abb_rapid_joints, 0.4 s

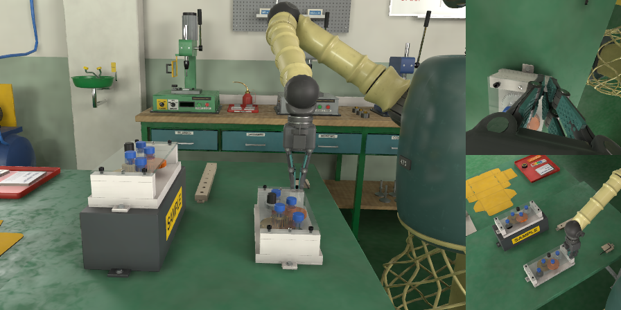R joints 127 26 62 129 113 63 14, 500 18 943, -1 1 -100, -97 24 1, 8. Torso joints 552. Base. Camera 762 1029 1271, -9 -97 -25, -100 9 2
MoveAbsJ [127.2,25.8,62.4,129.0,112.5,62.9,13.6], vmax, fine, tool0;
g_MoveTo 8.0;
Set_torso [551.6];
Set_base [0.0,0.0,0.0];

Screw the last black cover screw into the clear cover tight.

MoveAbsJ [134.2,21.5,56.1,129.5,117.4,56.1,60.4], vmax, fine, tool0;
g_MoveTo 0.2;
Set_base [-0.1,0.1,0.0];
